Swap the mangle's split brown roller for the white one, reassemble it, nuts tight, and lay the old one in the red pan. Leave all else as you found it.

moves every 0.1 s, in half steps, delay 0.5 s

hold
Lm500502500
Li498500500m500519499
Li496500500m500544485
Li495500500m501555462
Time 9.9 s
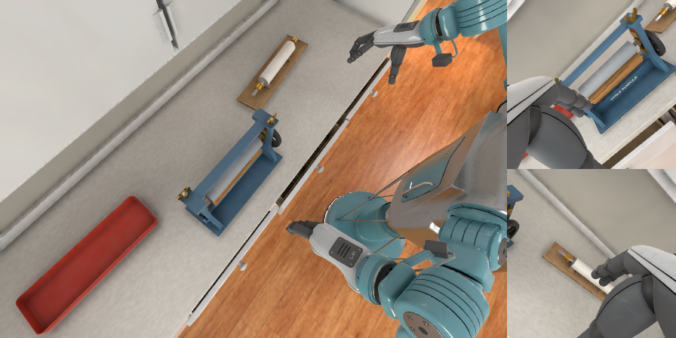C570 R577619363500600500422500563096t515488623i521606624m504606625e650588395 L533623255500600500578500438096t515512623i521394624m504394625e570629197

Lm502540457
Li498500500m502517469
Lm501504487
Lm500501493
hold
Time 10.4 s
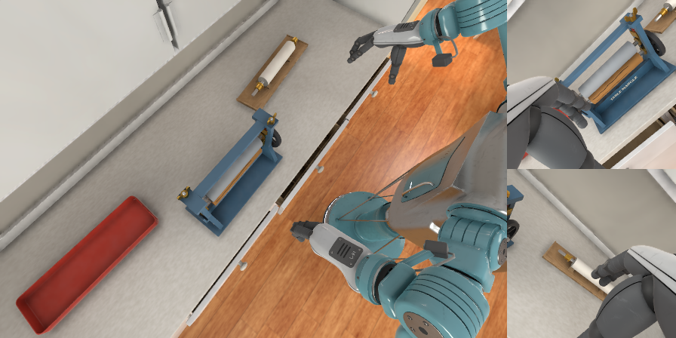C570 R577619363500600500422500563096t515488623i521606624m504606625e650588395 L533623255500600500578500438086t515512623i518395624m504428617e570629197

Rm500498500 Lm500500497
Ri498500500m500481499
Ri496500500m500456485
Ri495500500m501445462
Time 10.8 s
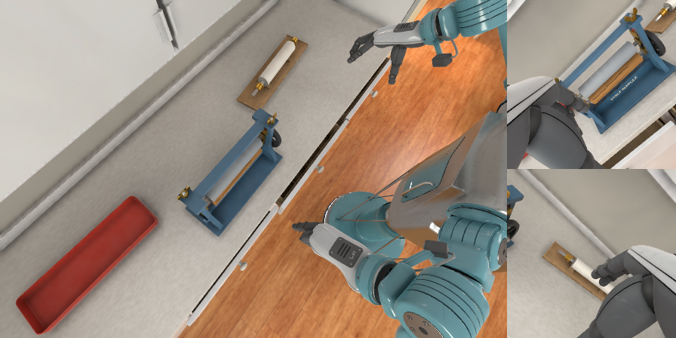C570 R577619363500600500422500563096t515488623i521606624m504606625e650588395 L533623255500600500578500438072t515512623i516395624m506456578e570629197

Rm502460457
Ri498500500m502483469
Rm501496487
Rm500499493
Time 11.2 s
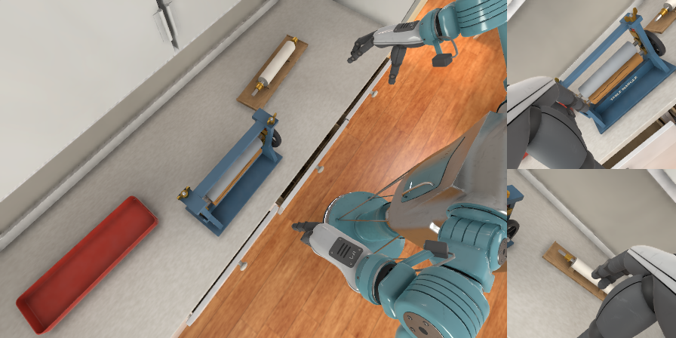C570 R577619363500600500422500563096t515488623i520606624m504593625e650588395 L533623255500600500578500438072t515512623i516394624m506456575e570629197

Ri500499500
R508500506t500506501i500494501m500500497 L504500518t500494501i500505501
R520502516t500511501i499489501 L510500543t500489501i500511501
R523504519t500512501i500486501 L511500547t500488501i500512501
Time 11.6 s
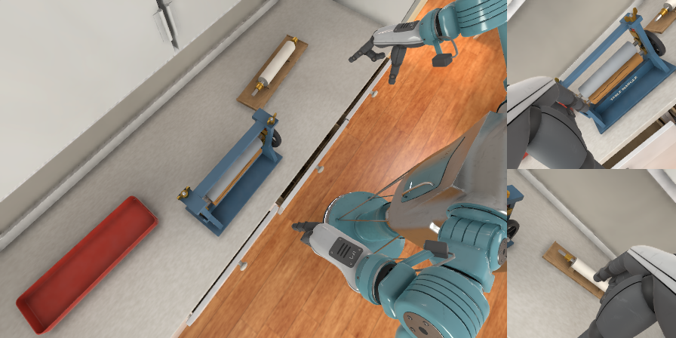C570 R577619363500600500422500563071t515488623i516605624m506544580e650588395 L533623255500600500578500438072t515512623i516394624m506456575e570629197

R513502513t500513500i500486500 L506500527t500487500i500513500
Rt500511500i500494500 L500500508t500489500i500506500
Rt500506500i500495500 Lt500494500i500506500
R500500500t500505500i500494500 Lt500494500i500506500
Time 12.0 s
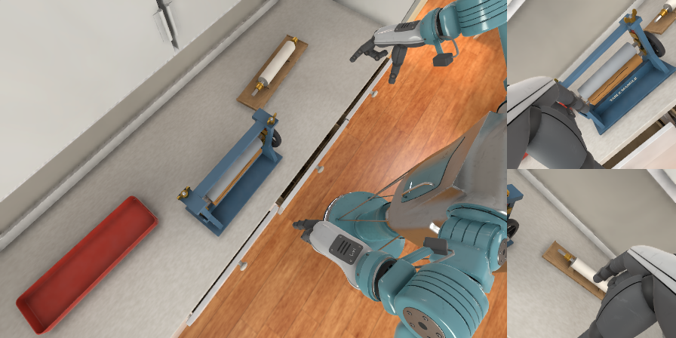C570 R578619364500600500422500563066t515491624i516601625m506544575e651588396 L534623257500600500578500438067t515509624i516398625m506456575e570629197

Rt501514499i501484499m500500497 Lt501484499i501518499m500500497
Rt500505500i500495500m500500499 Lt500494500i500506500m500500499
Rt500498500i500505500m500500501 Lt499503500i499496500m500500501
Lt499508500
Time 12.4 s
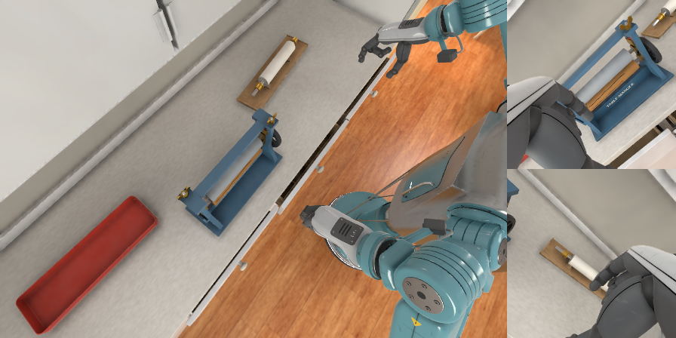C570 R581619366500600500422500563044t515507624i515587625m506544575e654588399 L535623262500600500578500438045t515493624i516412625m506456575e568627199

Rm500500501 Lm500500501
hold
L500502500500500502500
L498502500500502502500
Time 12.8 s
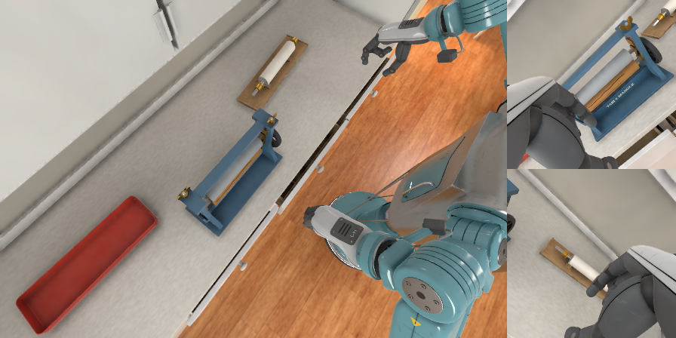C570 R581619366500600500422500563030t516515624i516577625m506544573e654588399 L535623262500600500578500438029t516484624i516423625m506456573e568627199

L498502500500502502500
hold
L498502502500502502500
hold
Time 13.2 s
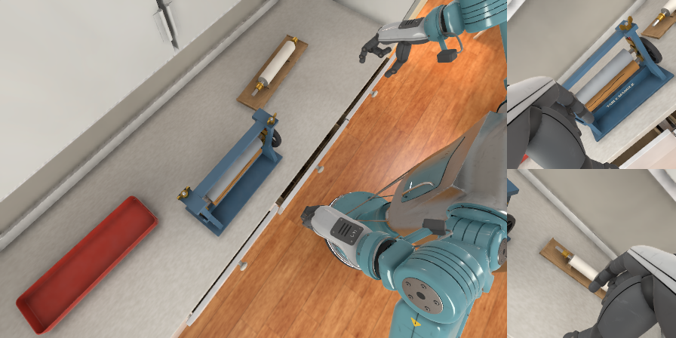C570 R581619366500600500422500563039t515510624i516584625m506544575e654588399 L535623262500600500578500438040t515491624i515416625m506456574e568627199

L497502503501502504500
L497502503501502504500
L497502505503504503500e502506498
L497504505503504503500e500506498
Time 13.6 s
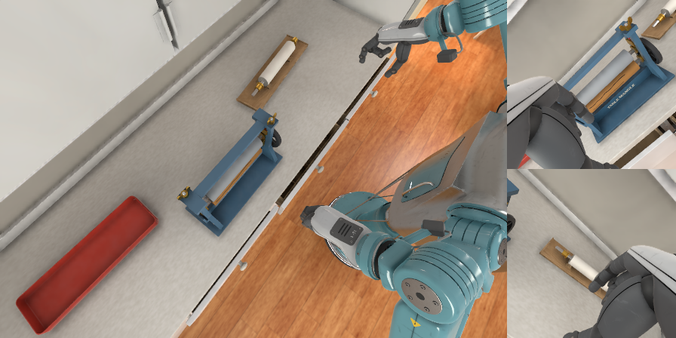C570 R581619366500600500422500563039t515510624i516584625m506544575e654588399 L534623262499600500577501437040t515491624i515416625m506456574e568627199

L497504507501504504500e500506498
L497502507501506504500e500504498
L498502509501506504500e500504498
L496504511501506506500e502504498
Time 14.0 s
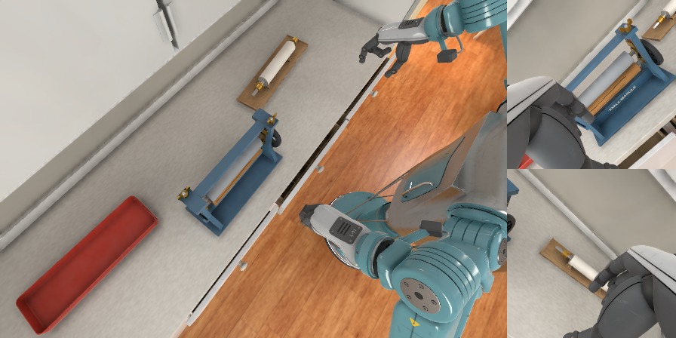C570 R581619366500600500422500563039t515510624i516584625m506544575e654588399 L534623263496600501576504435040t515491624i515416625m506456574e568628199

L497504513503506505500e502504498
L497502513503508505500e500504498
L497502515501508506500e498502500
L498502517501508506500e498500500
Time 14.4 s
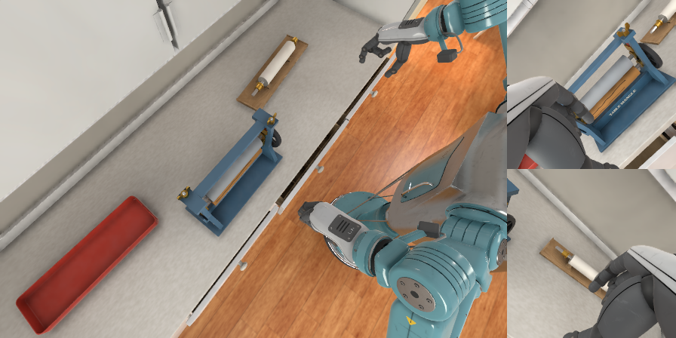C570 R581619366500600500422500563039t515510624i516584625m506544575e654588399 L533624264494600503574506433040t515491624i515416625m506456574e568629198

L499502521501510506500e498500500
L499502521501510506500e498500500
L499502525503512505500e498498500
L500502529505512505500e497498503
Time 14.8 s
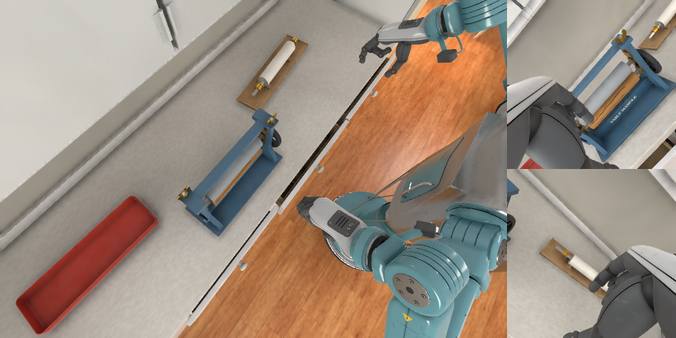C570 R581619366500600500422500563039t515510624i516584625m506544575e654589399 L532625267490599505570510429040t515491624i515416625m506456574e569629198

L502504534504516501500e495496503
L503508542506518499500e493492506
L505508550509520494500e493490506
L506510556510524492500e488486511
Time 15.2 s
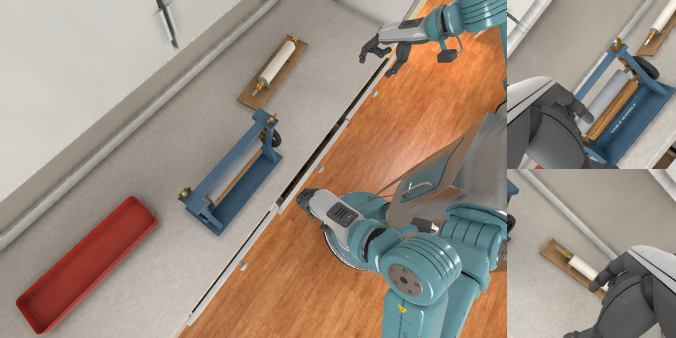C570 R581619366500600500422500563039t515510624i516584625m506544575e654588398 L531625272486599506564514425040t515491624i515416625m506456574e568629199

L510506563510526490500e485482516
L513506567510526490500
L517502568508526492500
L521498567506526492500
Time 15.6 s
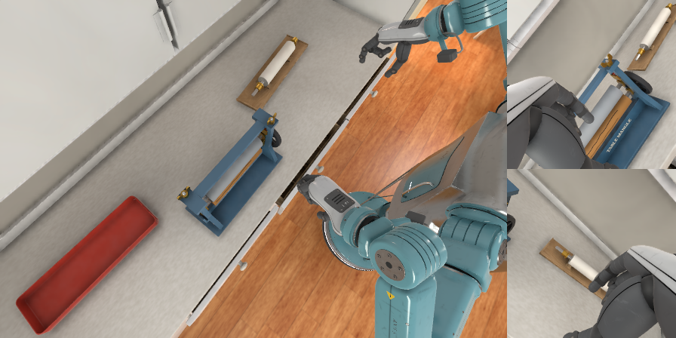C570 R581619366500600500422500563039t515510624i516584625m506544575e654588398 L532626280487598512555517418040t515491624i515416625m506456574e567628200

L523496567505526495500e486456528
L523494567503524495500
L524492560502522498500
L525496558500520498500
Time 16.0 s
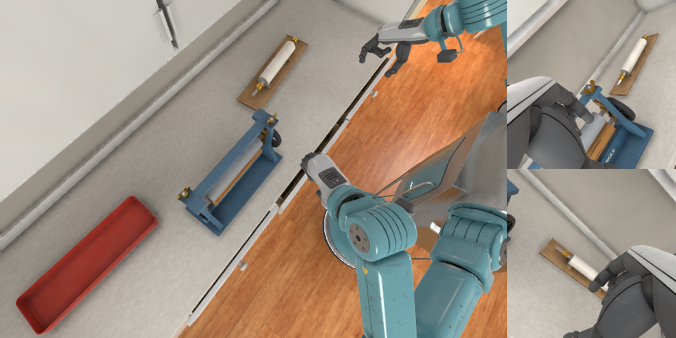C570 R581619366500600500422500563039t515510624i516584625m506544575e654588399 L535627293497598520540520411040t515491624i515416625m506456574e564624203

L524494554500518500500
L523494548498516500500
L522494542497514503500
L519494539497512503500
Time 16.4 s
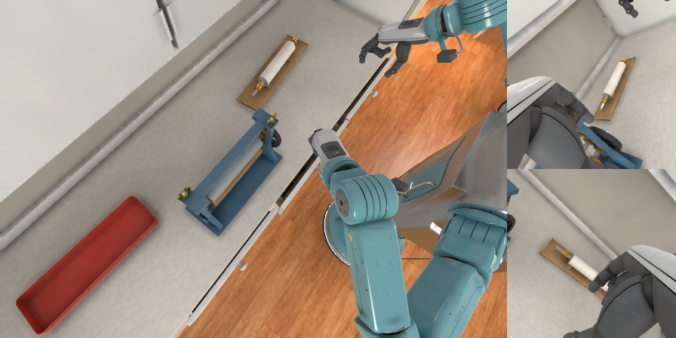C570 R581619366500600500422500563039t515510624i516584625m506544575e654588399 L540626307504597522524521405040t515491624i515416625m506456574e560616209

L516494533497510503500
L511496530495508503500
L510496524495506505500e511456522
L507498521495504505500
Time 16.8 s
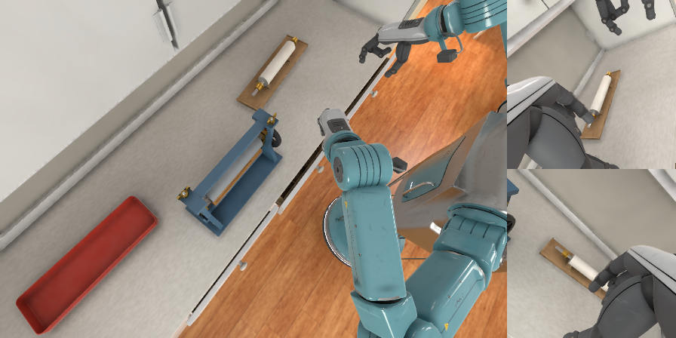C570 R581619366500600500422500563039t515510624i516584625m506544575e654588399 L545625318507598520512519403040t515491624i515416625m506456574e556608218

L504496518497502505500
L503498514497502503500
L501496512497500503500e427624559
L500496510497500505500e441594546
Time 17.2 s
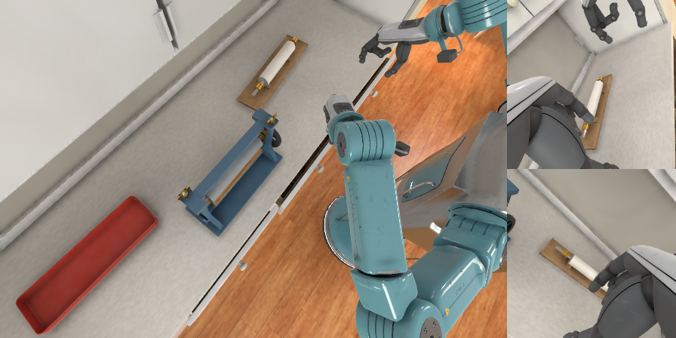C570 R581619366500600500422500563039t515510624i516584625m506544575e654588399 L548624325506599516504516401040t515491624i515416625m506456574e554603225

L486496503499494504500e460568532
L485494499e490518510
L500496502498500502500e503490503
L501498504e504486501
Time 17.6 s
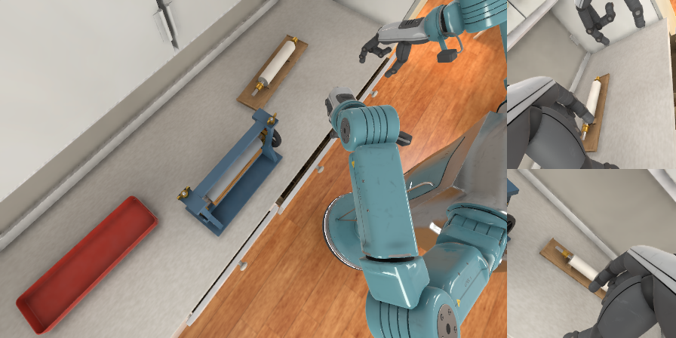C570 R581619366500600500422500563039t515510624i516584625m506544575e654588399 L549624328503599513502513401040t515491624i515416625m506456574e556597229

Le502492502
hold
hold
hold
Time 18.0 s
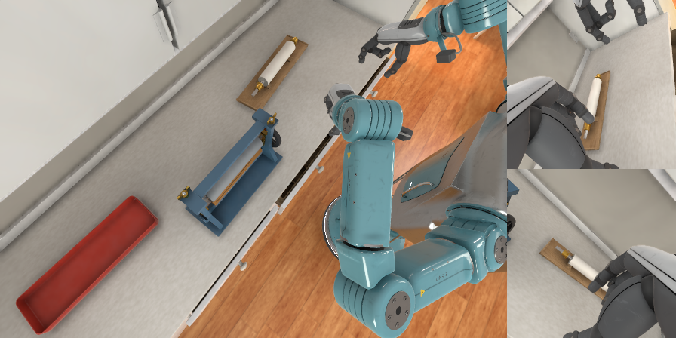C570 R581619366500600500422500563039t515510624i516584625m506544575e654588399 L548623330500599511502511401040t515491624i515416625m506456574e549607235

hold
hold
hold
R501502496496500501500
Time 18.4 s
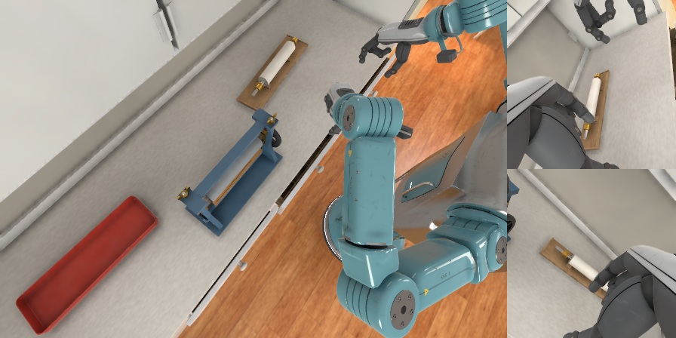C570 R581619366500600500422500563039t515510624i516584625m506544575e654588399 L548623330500599510502510401040t515491624i515416625m506456574e549606235

R502506489490500500500
R502510483482502500500e503502505
R503512477475502497500e508500506
R505512468467504497500e508504508
R507512459458506497500e509508512
R510510453450508497500e512508516
R512504444443510494500e512510518
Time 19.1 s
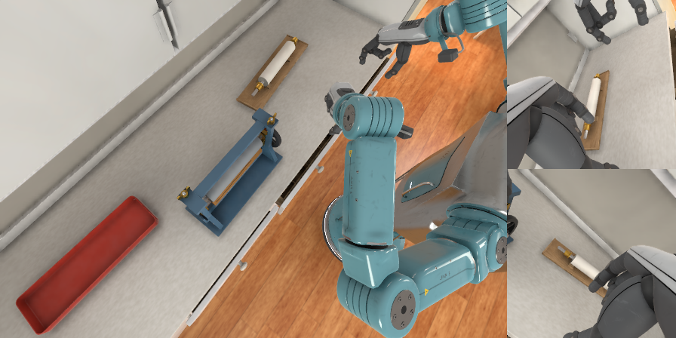C570 R581620365500600497422502563039t515510624i516584625m506544575e654589399 L548623330500599511502511401040t515491624i515416625m506456574e549606235

R513496440437514492500e513514520
R514486435428518488500e515516521
R514472435421524485500e519516522
R513456440416528480500e519516522
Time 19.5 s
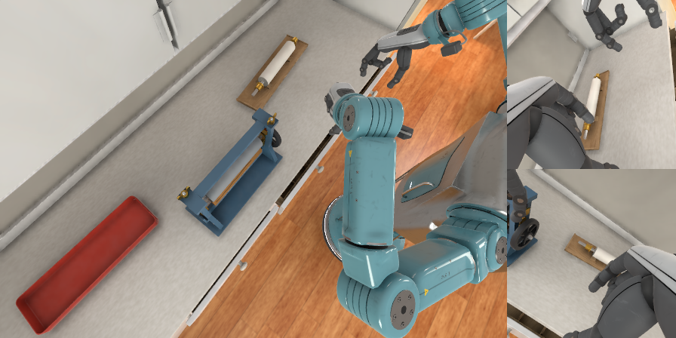C570 R582622358501597474424518563039t515510624i516584625m506544575e655589401 L548623330500599510502510401040t515491624i515416625m506456574e549606235

R511440448410532475500e522520526
R503426458405536468500e524520525
R497414476399538461500e524522525
R487404497396540456500e526522525
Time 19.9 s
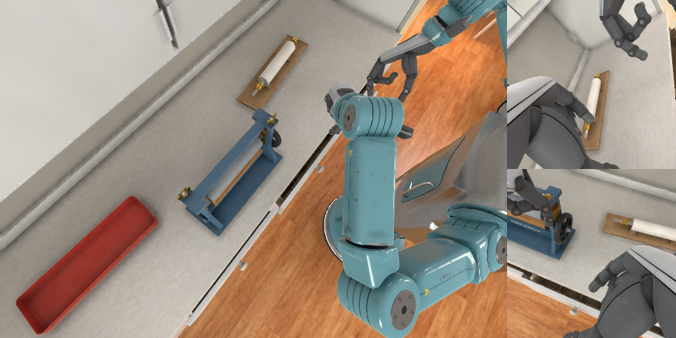C570 R585621344501575434432549555039t515510624i516584625m506544575e658592405 L548623330500599511502511401040t515491624i515416625m506456574e549606235

R478400521392542450500e528522524
R470404548391544443500e532524525
R461416572387542437500e530526524
R456432596387540433500e530526522
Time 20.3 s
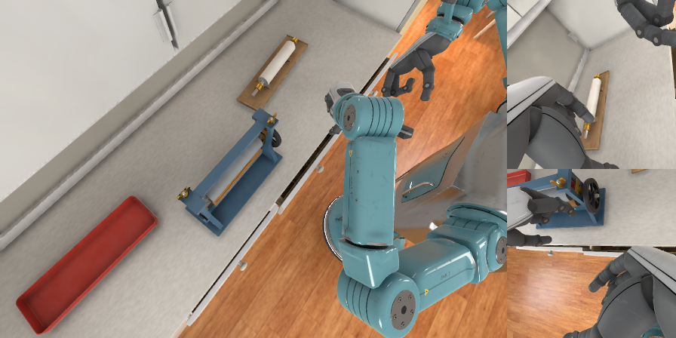C570 R586607331490522403454585524039t515510624i516584625m506544575e662595409 L548623330500599511502511401040t515491624i515416625m506456574e549606235

R454452615386540431500e532528522
R457472627386538431500e535522519
R464492631389538435500e537518516
R476508629396540439500e538510512
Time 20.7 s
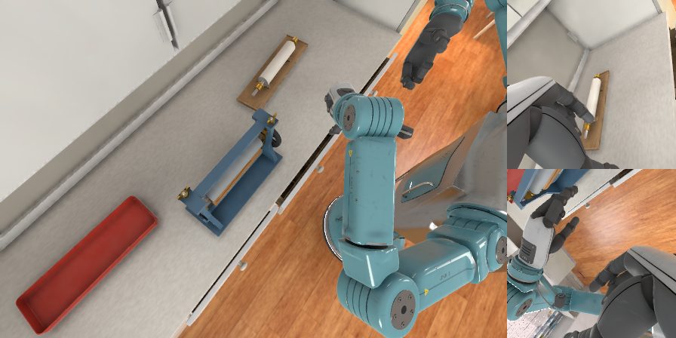C570 R580584335456459420485591461039t515510624i516584625m506544575e668599414 L548623330500599511502511401040t515491624i515416625m506456574e549606235

R490520621405542444500e541504509
R504536610412540444500
R518550596418538445500
R530564579424536445500e540498503
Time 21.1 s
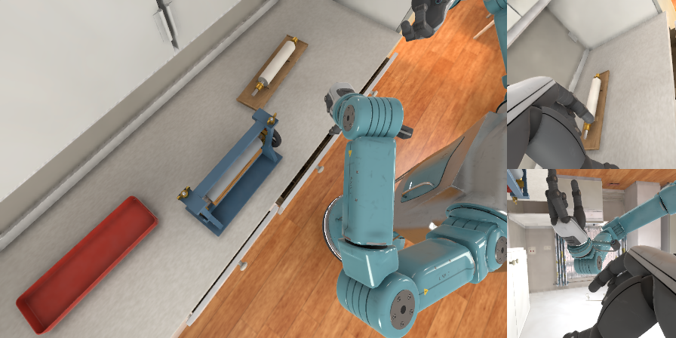C570 R570573360416450482499536407039t515510624i516584625m506544575e675604419 L548623330500599511502511401040t515491624i515416625m506456574e549606235

R542574560430532444500e535500502
R552580541436528443500e535498500
R561580525440526444500
R568578509445522447500
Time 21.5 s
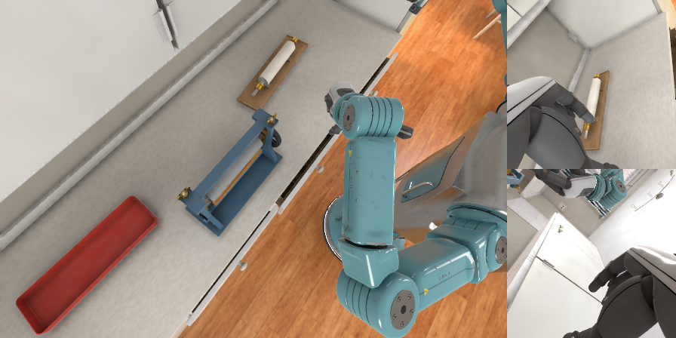C570 R566579388405495531472473408039t515510624i516584625m506544575e683605421 L548623330500599511502511401040t515491624i515416625m506456574e549606235

R573570496452518449500
R573562488456514452500
R571554480461512455500
R567544477466508458500
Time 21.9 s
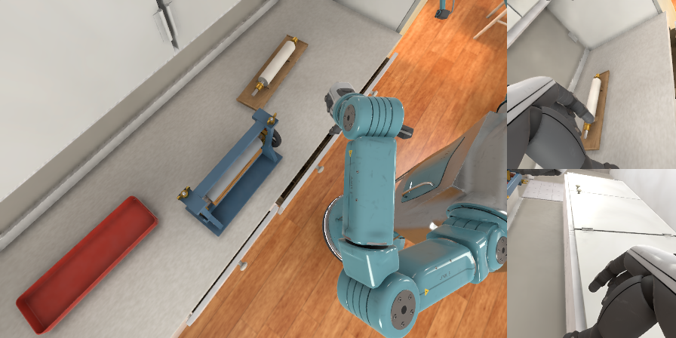C570 R575596402423550540437451440039t515510624i516584625m506544575e692605421 L548623330500599511502511401040t515491624i515416625m506456574e549606235

R563534478471506463500
R557528479476504468500e518496496
R547522481482504473500
R538514485487502480500
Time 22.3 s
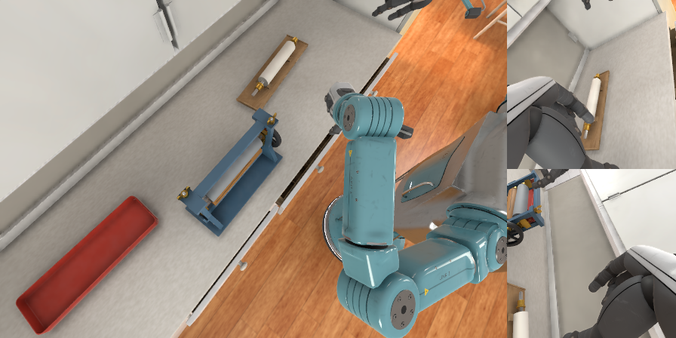C570 R591612401453585524414461467039t515510624i516584625m506544575e698606421 L548623330500599511502511401040t515491624i515416625m506456574e549606235

R526510490491500486500
R515506495494500491500
R505502497
hold
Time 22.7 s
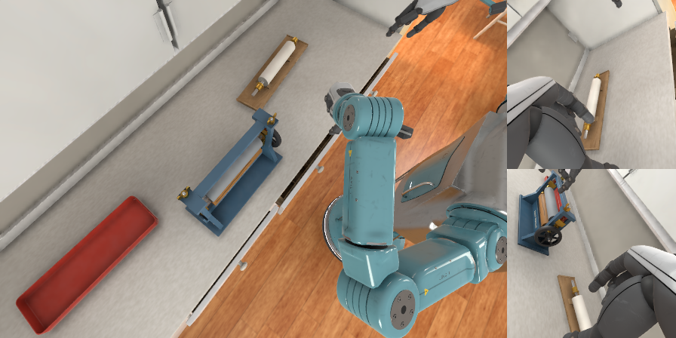C570 R606621396478597505404480478039t515510624i516584625m506544575e702606421 L548623330500599511502511401040t515491624i515416625m506456574e549606235

hold
hold
hold
R500502500
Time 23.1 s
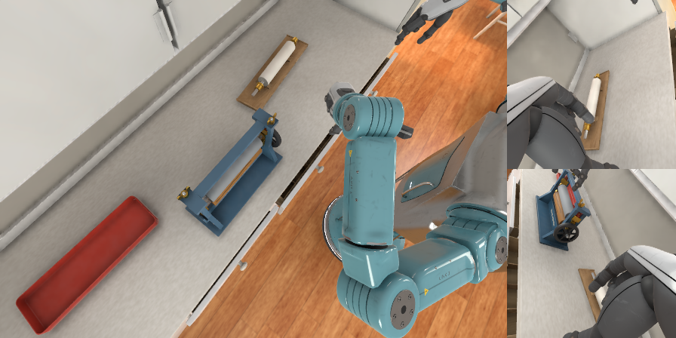C570 R612623393489599498403489480039t515510624i516584625m506544575e704606420 L548623330500599511502511401040t515491624i515416625m506456574e549606235

Re502494500 L500502500e502494498
R500502502 Le503490495
Re506488499 Le503488495
Re506486499 Le503488495
R498500500e507480496 Le503484493
Re508478498 Le505480493
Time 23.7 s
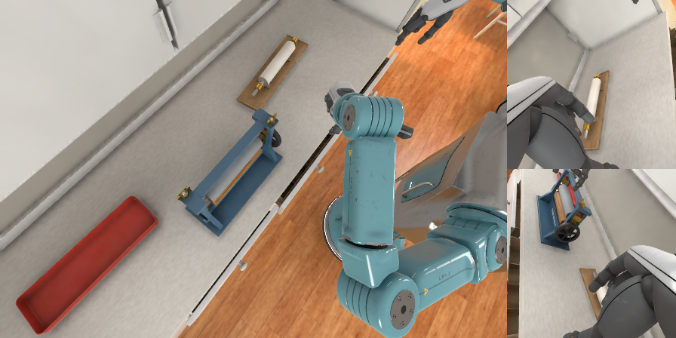C570 R613623393490599498403489480039t515510624i516584625m506544575e704606420 L548623330500599511502511401040t515491624i515416625m506456574e549606235

R500502500e508476498 Le504478491
R500502500e510474498 L500502500e506476490
Re509474496 Le505474493
Re509474496 Le505472493
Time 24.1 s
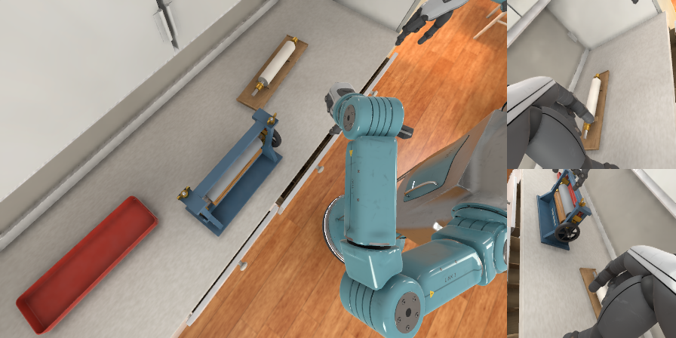C570 R613623393490599498402489480039t515510624i516584625m506544575e705604420 L548623330500599510502510401040t515491624i515416625m506456574e550603234

Re507472496 Le505472493
Re508472498 Le505472493
Re507470496 Le505470493
Re505472497 Le505472495
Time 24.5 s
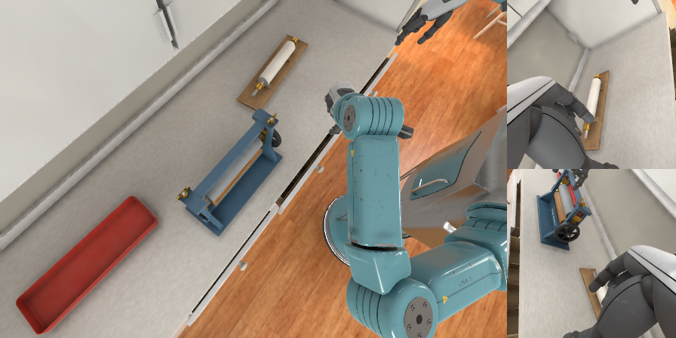C570 R612623393490599498403489480039t515510624i516584625m506544575e707599420 L548623330500599511502511401040t515491624i515416625m506456574e551599232

Re504476499 Le503476495
Re504474499 Le503474495
Re503468497 Le503468495
Re503466497 Le503468497
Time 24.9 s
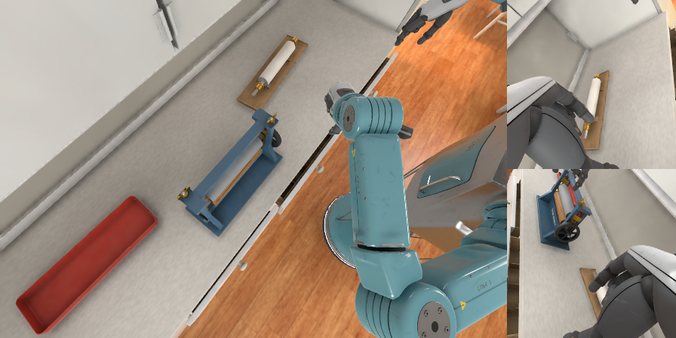C570 R613623393490599498402490480039t515510624i516584625m506544575e709593419 L548623330500599510502510401040t515491624i515416625m506456574e552593231

R500500500e503466497 L500500500e503468497
Re502472498 Le504470499
Re502478498 L500500500e502472500
R500498500e500484500 Le502476500
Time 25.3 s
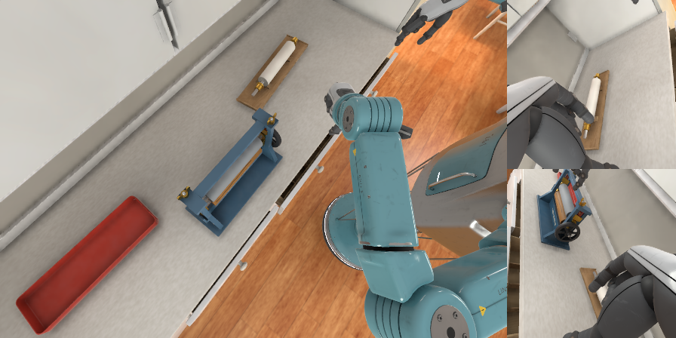C570 R612623393490599498403489480039t515510624i516584625m506544575e710587418 L548623330500599510502510401040t515491624i515416625m506456574e552587230

Re502486500
L500498500e502484500
Le502486500
hold
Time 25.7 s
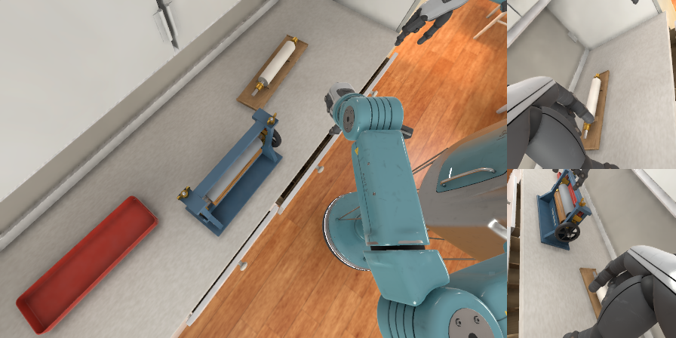C570 R612623393490599498403489480039t515510624i516584625m506544575e711580418 L548623330500599510502510401040t515491624i515416625m506456574e553580229

hold
hold
hold
B501502500
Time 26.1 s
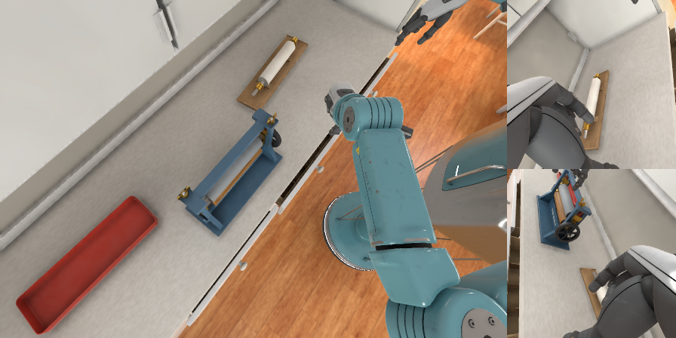C570 R612623393490599498403489480039t515510624i516584625m506544575e711578418 L548624330500599510502510401040t515491624i515416625m506456574e554576229

B503507500
L500500498 B506516500
B510526501
B513535501
B516543501
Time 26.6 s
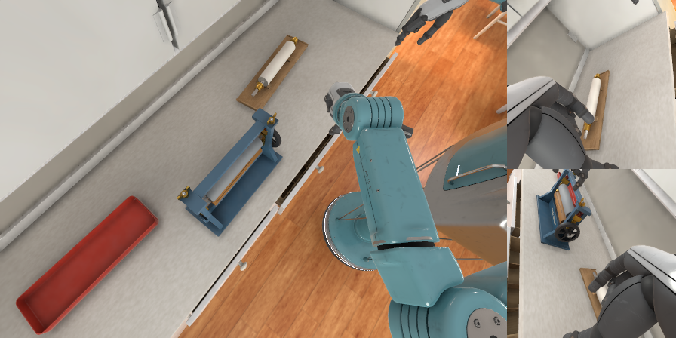C570 R612623393490599498403489480039t515510624i516584625m506544575e711577418 L548623330500599511502511401040t515491624i515416625m506456574e554575230

B519549501
B521554501
R498500498 B522558501
B523562501
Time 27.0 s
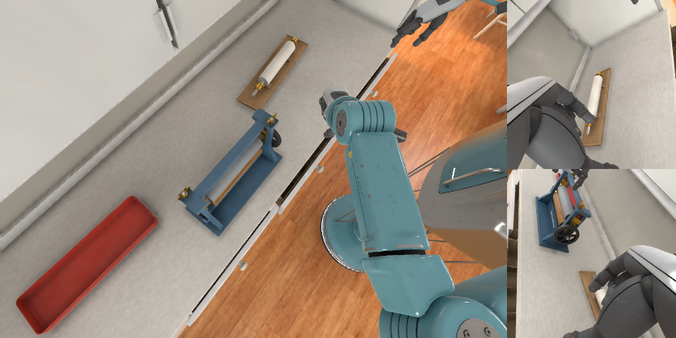C570 R607623390489599498403489480039t515510624i516584625m506544575e705577414 L543623327500599510502510401040t515491624i515416625m506456574e548575226

B524564501
B524564501
B524562502
B523560502
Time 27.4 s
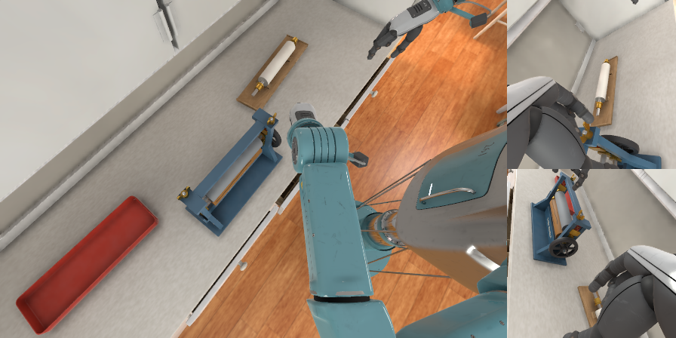C570 R587623378489599498403489480039t515510624i516584625m506544575e685577403 L523623315500599510502510401040t515491624i515416625m506456574e529575214

B522557501
B520552501
B517545501
B514538501
